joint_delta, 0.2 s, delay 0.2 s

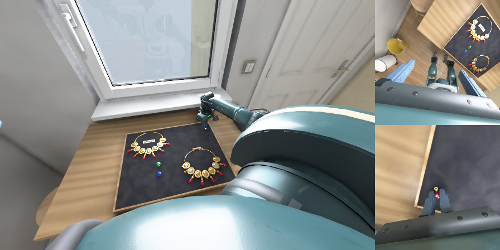R joints 34 52 -32 63 -122 83 172, 470 -503 832, 0 -1 -100, -8 100 -1, 13. L joints 136 37 -104 100 -52 98 -119, 389 150 1276, 0 0 -100, 0 -100 0, 110. Torso joints 471. Base. Head -39 44. Camera 93 -52 1402, 56 -46 -69, -63 -77 0

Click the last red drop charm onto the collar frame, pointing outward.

R501510503518505513505487 L500500500501500500500500 B500500500 E501500
